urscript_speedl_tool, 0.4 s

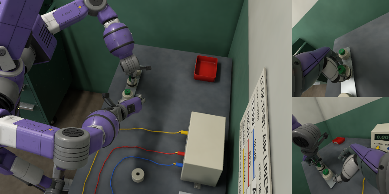R -68 1002 815, -19 64 74, 97 0 25, 57, tips 15 11 124, 24 83 126, 6 83 125, -10 40 67. L -65 1077 1013, 0 100 0, 15 0 -99, 36, tips 15 -21 124, 24 -72 126, 6 -72 125, -10 -40 66. Base. Camera 1937, 0 77 64, 100 0 0

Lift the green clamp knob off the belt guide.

speedl(in_tool([0.000, 0.000, 0.000, 0.00, 0.00, 0.00]), a=5) # right
rq_move(101) # right
set_thumb([0.000, 0.000, 0.000]) # right
set_index([0.000, 0.000, 0.000]) # right
set_middle([0.000, 0.000, 0.000]) # right
set_ring([0.000, 0.000, 0.000]) # right
speedl(in_tool([0.000, 0.000, 0.000, -0.02, -0.01, 1.97]), a=5) # left
rq_move(160) # left
set_thumb([0.000, 0.000, 0.000]) # left
set_index([0.000, 0.000, 0.000]) # left
set_middle([0.000, 0.000, 0.000]) # left
set_ring([0.000, 0.000, 0.000]) # left
set_base([0.000, 0.000, 0.000])
